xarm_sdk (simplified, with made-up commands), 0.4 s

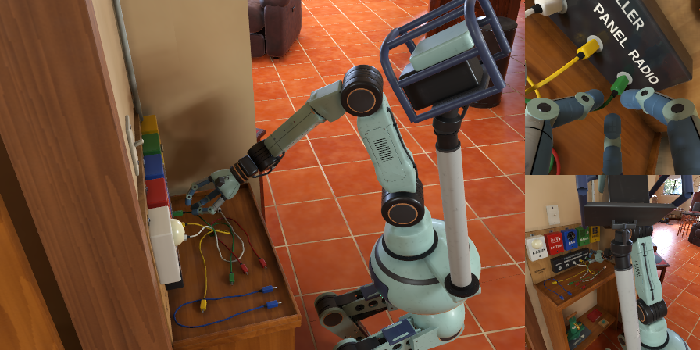R 576 -128 89, 88 9 -47, 24 -94 25, 20, tips 0 -18 146, 15 9 146, -15 9 146. Base. Camera 589 1074 966, -15 -82 -55, -98 21 -5
arm.set_servo_cartesian([575.5, -128.1, 89.3, 151.7, -57.5, 38.7])
arm.set_gripper_position(119)
arm.move_thumb(0.0, -18.4, 146.3)
arm.move_index(15.4, 9.0, 146.0)
arm.move_middle(-15.3, 8.9, 146.4)
base.move(0.0, 0.0, 0.0)

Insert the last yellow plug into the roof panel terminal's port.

arm.set_servo_cartesian([544.9, -58.0, 110.9, 148.2, -51.6, 52.0])
arm.set_gripper_position(152)
arm.move_thumb(0.0, -20.6, 146.3)
arm.move_index(18.0, 10.5, 146.7)
arm.move_middle(-18.2, 9.9, 147.0)
